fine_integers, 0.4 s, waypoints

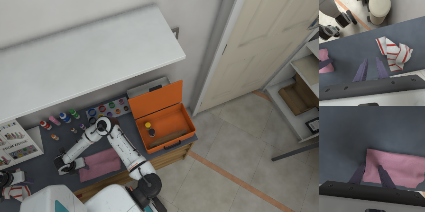R 401 5 13, -1 -3 -100, -33 -94 4, 51. L 504 244 102, 0 0 -100, 39 92 0, 30. Base. Camera -14 -242 1281, 31 -26 -91, -65 -76 -1
40065,485,1328,30627,-5232,-96,5068,50361,24449,10180,6284,30761,-49,3000,0,0,0

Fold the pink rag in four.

39757,-351,1132,30393,-5204,-92,3900,50376,24431,10208,6295,30765,-21,3000,-5,-9,0
